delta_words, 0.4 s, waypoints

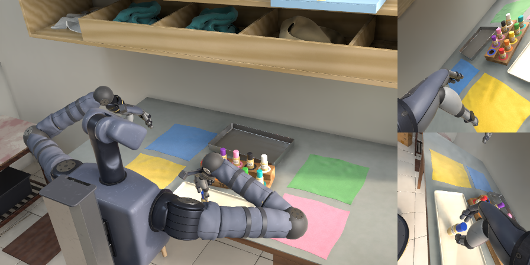R -82 1044 1295, 0 100 0, -32 0 95, 37, tips 15 21 124, 24 73 125, 6 73 125, -10 40 66, -21 39 59. L -330 906 1546, 0 100 0, -78 0 -63, 96, tips 15 12 123, 21 -106 124, 4 -106 125, -13 -107 122, -28 -104 102. Base. Camera 1128, -5 52 85, 100 10 0

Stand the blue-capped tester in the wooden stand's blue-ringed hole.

R right 0 tipaway 0 close 24t500513500i500487500m500487500r500500499l500500500 L near 1
